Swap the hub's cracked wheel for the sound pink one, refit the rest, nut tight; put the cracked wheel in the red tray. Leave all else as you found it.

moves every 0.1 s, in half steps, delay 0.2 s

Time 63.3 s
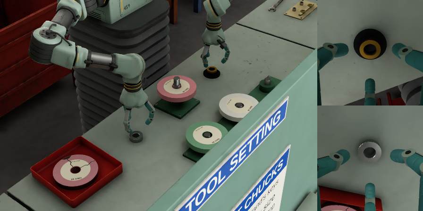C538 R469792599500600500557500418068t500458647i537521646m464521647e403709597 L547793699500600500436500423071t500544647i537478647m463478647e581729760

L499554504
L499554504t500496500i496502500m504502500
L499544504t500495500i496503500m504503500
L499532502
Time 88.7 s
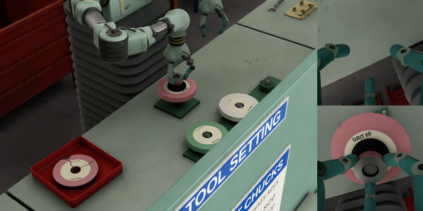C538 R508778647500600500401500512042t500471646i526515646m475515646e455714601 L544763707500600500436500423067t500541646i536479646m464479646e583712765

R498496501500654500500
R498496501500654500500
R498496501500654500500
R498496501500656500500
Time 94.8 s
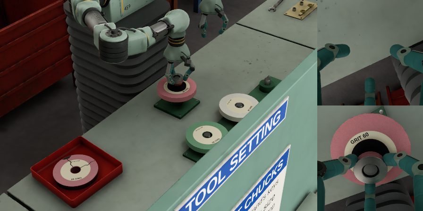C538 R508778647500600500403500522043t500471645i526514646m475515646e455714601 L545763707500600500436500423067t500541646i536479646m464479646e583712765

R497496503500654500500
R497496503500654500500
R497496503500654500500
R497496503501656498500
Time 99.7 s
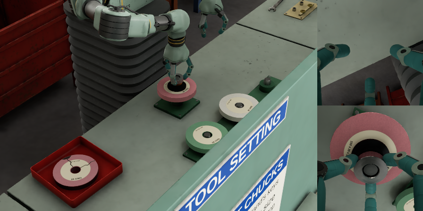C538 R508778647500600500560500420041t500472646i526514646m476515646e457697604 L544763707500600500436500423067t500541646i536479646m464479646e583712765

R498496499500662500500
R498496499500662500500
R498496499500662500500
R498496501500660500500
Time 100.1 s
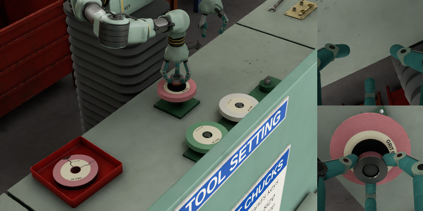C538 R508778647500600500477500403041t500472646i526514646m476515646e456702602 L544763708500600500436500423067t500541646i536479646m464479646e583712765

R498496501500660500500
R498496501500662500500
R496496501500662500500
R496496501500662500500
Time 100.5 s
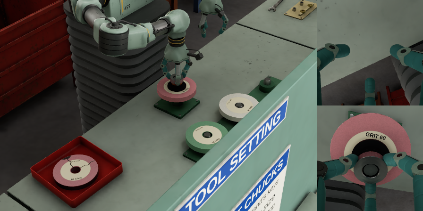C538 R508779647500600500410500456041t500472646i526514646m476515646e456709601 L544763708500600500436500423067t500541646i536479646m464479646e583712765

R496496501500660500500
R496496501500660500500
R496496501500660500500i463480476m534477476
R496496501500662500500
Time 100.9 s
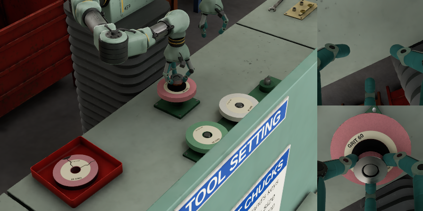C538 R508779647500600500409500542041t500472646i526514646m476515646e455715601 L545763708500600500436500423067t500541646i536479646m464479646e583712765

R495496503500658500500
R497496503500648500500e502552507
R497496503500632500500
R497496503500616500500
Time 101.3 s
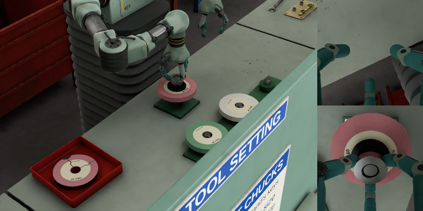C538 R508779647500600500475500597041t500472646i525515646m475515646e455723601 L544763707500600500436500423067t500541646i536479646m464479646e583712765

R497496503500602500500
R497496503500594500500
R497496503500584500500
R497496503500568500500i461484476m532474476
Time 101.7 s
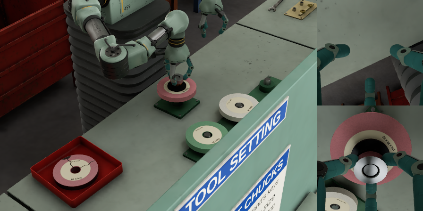C538 R508779647500600500542500591041t500472646i526513646m477516646e455730602 L544763707500600500436500423067t500541646i536479646m464479646e583712765

R497496503500548500500i459487476m529471476
R496496505500530500500i457491476m526467477
Ri456493476m524464477
Ri458495476m525462475
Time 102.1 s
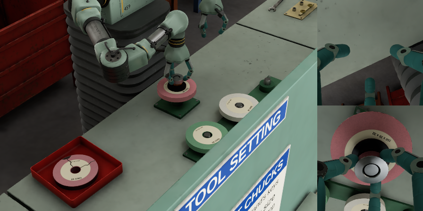C538 R508779646500600500573500568042t500472646i530507645m482522645e455733603 L544763707500600500436500423067t500541646i536479646m464479646e583712765

Ri459497477m525461475
hold
Rt501526487i463494480m527465476
R500496500500502500500t500512496i484496494m512484494
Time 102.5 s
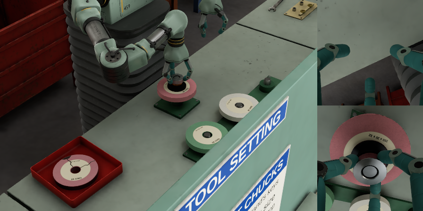C538 R507779647500600500577500564041t500472646i526506645m479523645e455734603 L544763708500600500436500423067t500541646i536479646m464479646e583712765

Rt500499500i501500500m500500501
R500494500t500498500i501501500m498501500
R500490500t500498500i502502500m497501500
R500470500t500497500i502503500m496501500
R498442499t500490500i509509500m489501500
R486412492t500480500i518516500m481503501
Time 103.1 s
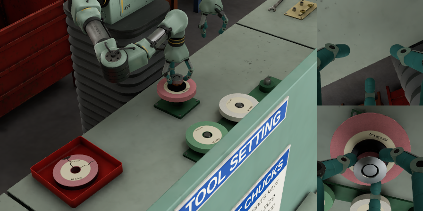C538 R508778647500600500578500563047t500469646i530506645m478524646e455734603 L544763707500600500436500423067t500541646i536479646m464479646e583712765

R471394479t500475500i521521500m476506500
R445404454t500482500i514515500m481505500
R420428432i507509501m488503500
R402458416
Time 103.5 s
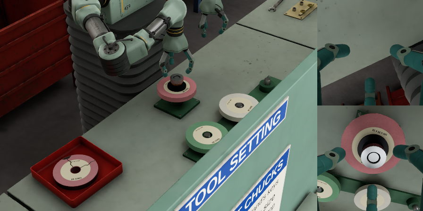C538 R506765645500600500578500563088t500447647i547523646m458528647e455726602 L545763708500600500436500423067t500541646i536479646m464479646e583712765

R396478408
R407492420i499500500
R425496436
R453498461
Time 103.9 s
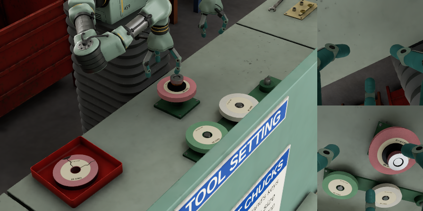C538 R491758632500600500578500563100t500442646i551529647m450529647e437719596 L544763707500600500436500423067t500541646i536479646m464479646e583712765

R477498480
hold
hold
hold
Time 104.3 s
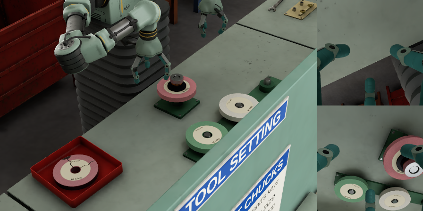C538 R483758625500600500578500563099t500442646i550529647m450529647e423718595 L544763707500600500436500423067t500541646i536479646m464479646e583712765

hold
hold
hold
hold
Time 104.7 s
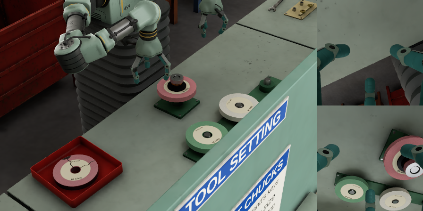C538 R483758625500600500578500563099t500442646i550529647m450529647e423718595 L544763707500600500436500423067t500541646i536479646m464479646e583712765

hold
hold
hold
hold
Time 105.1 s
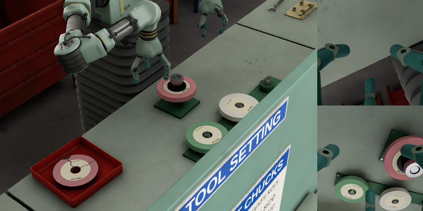C538 R483758625500600500578500563099t500442646i550529647m450529647e423718595 L544763707500600500436500423067t500541646i536479646m464479646e583712765

done
